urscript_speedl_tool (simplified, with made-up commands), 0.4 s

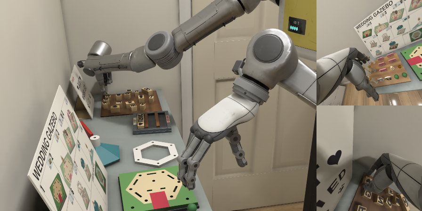R -271 559 1492, 1 100 0, -8 0 100, 16, tips 15 28 134, 16 74 135, 7 47 80, -11 43 71. L 85 379 574, 0 100 0, 91 0 41, 104, tips 9 10 133, 25 -112 135, 6 -113 135, -11 -113 131. Base. Camera 596, -2 39 92, 100 5 0

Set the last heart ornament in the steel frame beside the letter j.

right: speedl(in_tool([-0.010, 0.001, 0.009, 0.00, 0.00, -0.12]), a=5)
right: rq_move(216)
right: set_thumb([0.000, 0.000, 0.000])
right: set_index([0.000, 0.000, 0.000])
right: set_middle([0.000, 0.000, 0.000])
right: set_ring([0.000, 0.000, 0.000])
left: speedl(in_tool([0.000, 0.000, 0.000, 0.00, 0.00, 0.00]), a=5)
left: rq_move(0)
left: set_thumb([0.000, 0.000, 0.000])
left: set_index([0.000, 0.000, 0.000])
left: set_middle([0.000, 0.000, 0.000])
left: set_ring([0.000, 0.000, 0.000])
set_base([0.000, 0.000, 0.000])
